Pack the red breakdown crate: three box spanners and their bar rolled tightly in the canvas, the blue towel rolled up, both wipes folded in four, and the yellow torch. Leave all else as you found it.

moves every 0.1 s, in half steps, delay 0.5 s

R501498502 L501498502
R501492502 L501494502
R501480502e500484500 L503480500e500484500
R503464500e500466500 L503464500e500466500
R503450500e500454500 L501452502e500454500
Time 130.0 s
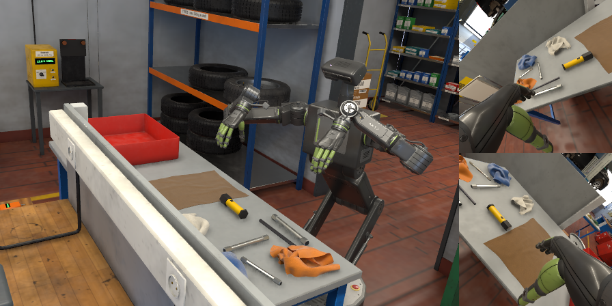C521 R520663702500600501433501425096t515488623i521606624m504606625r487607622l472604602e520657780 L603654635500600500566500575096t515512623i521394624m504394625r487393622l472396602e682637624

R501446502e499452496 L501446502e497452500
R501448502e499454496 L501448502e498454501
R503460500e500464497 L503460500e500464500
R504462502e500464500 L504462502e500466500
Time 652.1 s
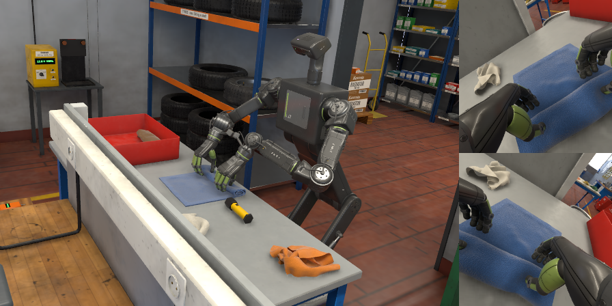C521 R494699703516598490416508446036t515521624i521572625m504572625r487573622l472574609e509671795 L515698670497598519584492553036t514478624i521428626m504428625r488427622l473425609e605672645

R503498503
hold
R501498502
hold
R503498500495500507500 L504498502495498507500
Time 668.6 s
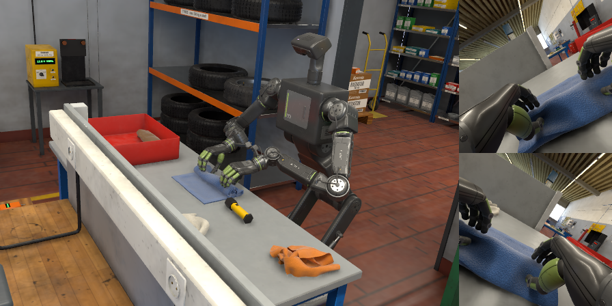C521 R496698704469586459427451453033t515523624i521571625m504570626r487569622l472572609e524683811 L517697671449586489573549547023t516469622i521432624m504429624r487430622l473428609e625684652

R499490498515500477500t500504499i500498499m500497499r500494500l500494500 L500490497514500476500i500505499m500504499l500503500
R499488498519500472500t500509498i500495499m500496499 L499486498517500470500t500494499i500505499r500503500l500503500
R500488500519500472500t501514497i500493498m500495498 L498488501519500469500i500505499m500504500r500503500
R502488499517500470500r500497500l500497500e469474468 L500488503519500469500t500493498i499505499l500502500
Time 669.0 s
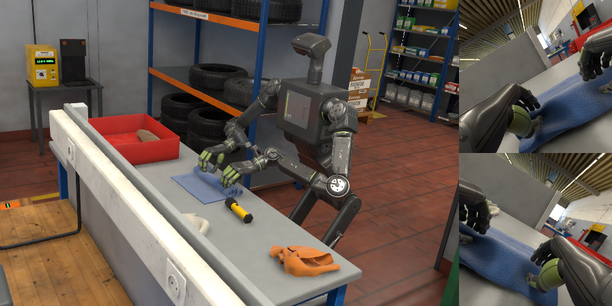C521 R496699704468586459427451453023t516527624i521565625m504564626r487565622l472566609e524683811 L517698671449586489573549547016t516466622i521435625m504433625r487435622l473434609e625684652

R503490500519500469500t500506498i500496499m500497499r500497500l500497500 L501490502519502472500t500492498i499505499m500504499
R501492502520500471500t500499500i500499500m500498500r500497500 L502494499519502472500t500493498r500502499l500502500
R502496499520498471500t500497501i500500501m500499501l500498500 L500496500519500469500t500495499i500504499r500502500e458478493
R502498499519498472500t499496502i500501501 L500496500519500469500t499497499i500503499r500502500l500502500
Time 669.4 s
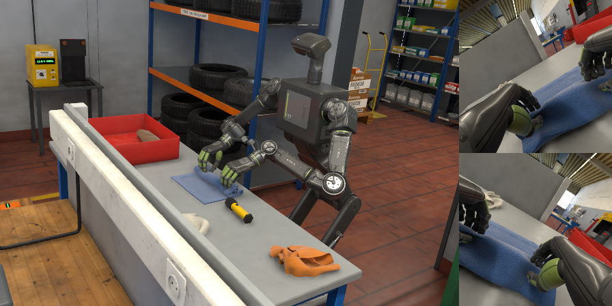C521 R496697704484594469420469449014t516532623i521561625m504561625r487559622l472561609e519680807 L517696671465594498580531552014t516465623i521437625m504435624r487438622l473437609e619681650

R500498500519500472500t499496502r500499500l500499500 L500498500519500472500t499498500i500502500m501502500
R500500500517500470500r500498500l500498500 L501500502519500472500t499499500i500501500r500502500
R500500500517500470500m500499500l500498500 L500500500517500470500t499500500
R500502500519500472500t500499500r500498500l500498500 L499502498516500472500l500501500
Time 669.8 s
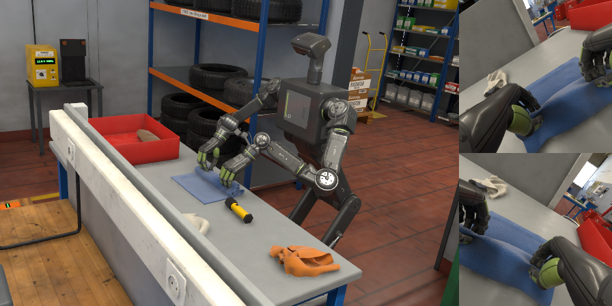C521 R497696705505598483416495447004t516538622i521557624m504558624r487556622l472558609e514675800 L518695672487598512584505554012t516465623i520438625m504437625r487440622l473439609e611677648

R499504498518500475500 L499502498517500473500t499500500
R497504497518500475500t500497501i500505501m500506501r501506499l501507500 L499504498517500473500
R499504498517500473500 L497506500517500473500i501500500
R497506500515500475500m500506501l500507500 L496506498515500475500t500499500
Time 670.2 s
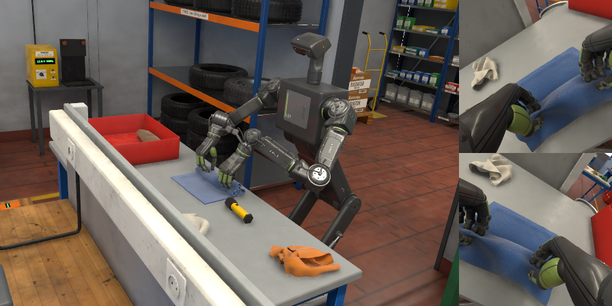C521 R497697705527596496418521447009t515534624i521558625m504558625r487554622l472556609e510672792 L518696672508596526582478553014t516467624i520438625m504438625r487442622l473441609e602673648

R497506500515500477500t500499500m500504500r499507501l500506500 L499506498514500476500
R500504500510500487500i500502500m500504500r499506501 L500502500509500485500t500499500
R501502502503500495500m500505501r499506501 Lr500501500
Ri500502500m500505501r499505501
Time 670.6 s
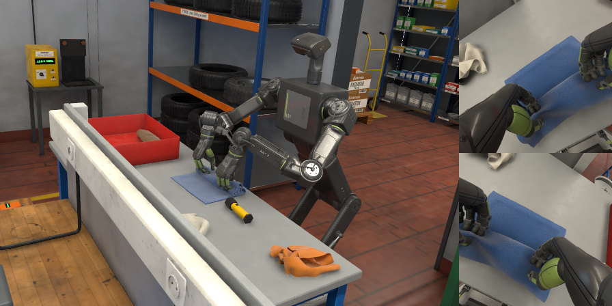C521 R497697705546588509425545452012t515532624i521560625m504559625r488556621l472558610e509669784 L518696672528588539575455548015t515469624i521439625m504438625r487443622l473441609e594670650

Ri500502500r500505501
hold
R501502502498500504500t500498500i500504500m500507501r500506501l500502500 L503498500498500504500m499500501
R503498503491500515500m500507502r500506501 L504494502491500515500t500500499i500498501m499499501r500497500l499497500
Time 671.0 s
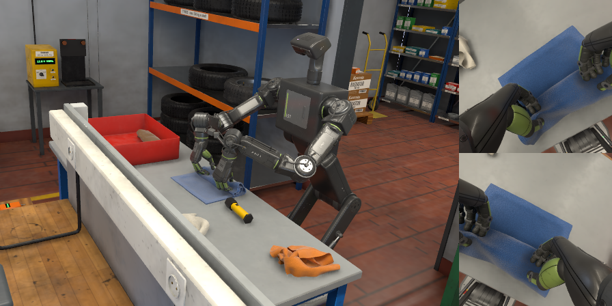C521 R497698705558580516432559456016t515531624i521562625m504561624r488562621l473566610e508666778 L518697672540579546568441544016t515470625i521439625m505439625r487443622l473441609e588667652

R507492505485502525500t500496500i499506501m500509502r499508501l500504500 L505488503485500525500t500503500i500495501m500495501r500492500l500493500
R507490505481502531500i499505501m500508502r499507501 L507484505481500528500t500504500i500494501m500494500r500489500l500490500
R507488505481500531500t500496500i499506500m500508501r500508500l500504500 L507486505483500530500t500506500i500493500m500492500r500489500
R507488505480500529500t500497500i500502500 L507486505483500530500m500495500l500493500
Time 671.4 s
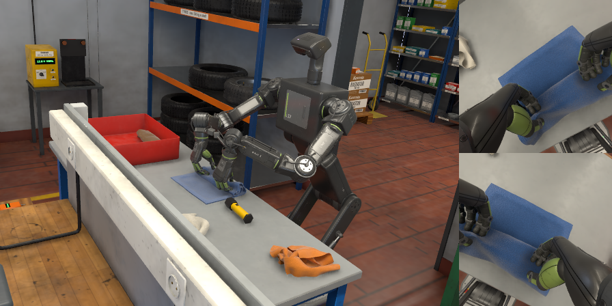C521 R497697705558579516432559456018t515531624i521564625m504563624r488564621l473566610e508666777 L518697672540580546568441544016t515470625i521439625m505439625r487444622l473441609e588667652

R507488505481500528500t500496500i501502500m500506500r500505499l500504500e502510540 L507486505481500528500t500504500i500495500m500495500r500494500l500493500
R505486503482500525500m500500499r500499500 L507488505485500525500l500495500e530508489
R505488503485500523500t500495500i501503500m500500499r500499500l500504500 L505490503486500521500t500504500i500495500m500496500r500495500l500495500
R504490502488500517500m500498499 L504492502490500516500
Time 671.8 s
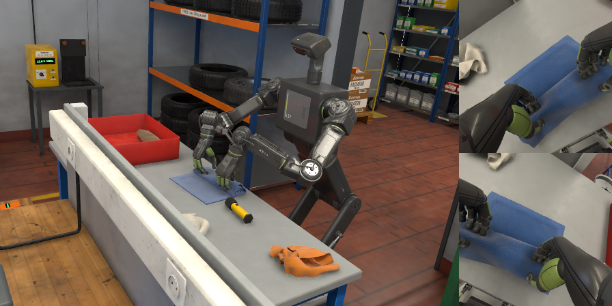C521 R497696705542590507422540451028t515527624i520569626m504571626r487571622l473570610e509668783 L518695672524590535577460550024t515473625i521434626m504434625r487435622l473434610e594669650

R503494500492500512500t500494500i500504500m500502500r500502500l500505500 L503494500493500513500t500505500i500495500m500495500r500495500l500495500
R500494500496500508500m500502500 L500494500495500509500t500504500
R499494498497500505500t500495500i500505500m500504500r500505500l500505500 L499494498t500506500i500495500m500495500r500495500l500495500
R497496500 L499494498500500503500t500504500
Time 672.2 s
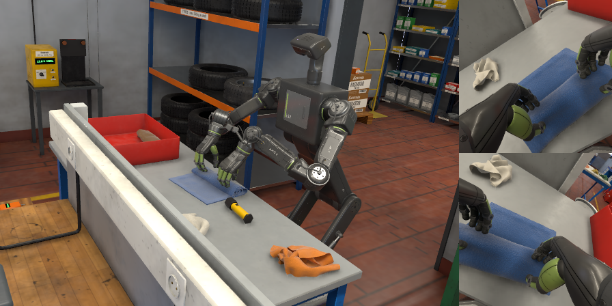C521 R498694705523597494417517447036t515523624i521572626m504576626r487576622l473574610e509671792 L518693672505597523583483553034t515477624i521429626m504429625r487428622l473426610e601672648

R497496500498500501500t500495500i500505500m500505500r500505500l500505500 L499496498498500504500t500505500i500495500m500495500r500495500l500495500
R499496498500500503500 L499496498
R499496498498500504500t500494500i500505500m500505500r500505500l500505500 L499496498498500501500t500505500i500495500m500495500r500495500l500495500
R500496500 L497496500497500503500
